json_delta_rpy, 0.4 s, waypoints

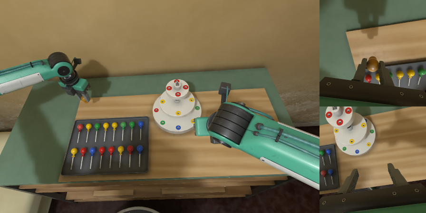R 532 -186 244, 42 14 -90, 33 -94 1, 70. L 592 374 110, 0 0 -100, 1 -100 0, 28. Base. Camera 246 -153 763, 51 22 -83, 31 -95 -7

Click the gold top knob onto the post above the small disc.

{"right": {"position": {"x": 0.1, "y": -0.3, "z": 0.0}}, "left": {"position": {"x": 26.4, "y": -139.5, "z": 57.4}, "rotation": {"roll": 0.1, "pitch": 0.1, "yaw": 0.0}, "grip": 0.00}, "base": {"forward": 0.1, "left": 0.2, "turn_left": 0.0}}
